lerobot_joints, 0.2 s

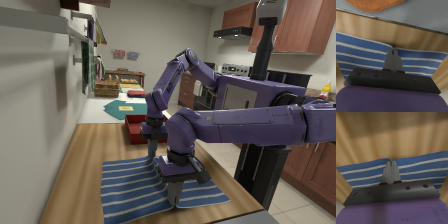R joints 121 -9 42 73 -18 -70 -20, 522 41 31, 0 -1 -100, -100 -3 0, 2. L joints 114 54 56 100 -53 -88 -22, 517 275 32, 1 -1 -100, 100 2 1, 2. Torso joints 647. Base. Camera 690 623 393, -33 -90 -30, -94 31 11
{"right_j1.pos": 121.3, "right_j2.pos": -8.6, "right_j3.pos": 42.3, "right_j4.pos": 73.4, "right_j5.pos": -18.2, "right_j6.pos": -70.1, "right_j7.pos": -20.0, "right_grip.pos": 2, "left_j1.pos": 114.3, "left_j2.pos": 53.8, "left_j3.pos": 56.2, "left_j4.pos": 100.5, "left_j5.pos": -52.6, "left_j6.pos": -87.5, "left_j7.pos": -22.4, "left_grip.pos": 2, "t1.pos": 646.6, "forward.pos": 0.0, "left.pos": 0.0, "turn_left.pos": 0.0}

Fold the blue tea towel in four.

{"right_j1.pos": 124.8, "right_j2.pos": -7.3, "right_j3.pos": 44.0, "right_j4.pos": 73.6, "right_j5.pos": -15.1, "right_j6.pos": -74.5, "right_j7.pos": -19.3, "right_grip.pos": 1, "left_j1.pos": 118.6, "left_j2.pos": 54.0, "left_j3.pos": 56.7, "left_j4.pos": 100.5, "left_j5.pos": -47.7, "left_j6.pos": -92.7, "left_j7.pos": -21.0, "left_grip.pos": 0, "t1.pos": 646.6, "forward.pos": -0.1, "left.pos": 0.0, "turn_left.pos": 0.0}
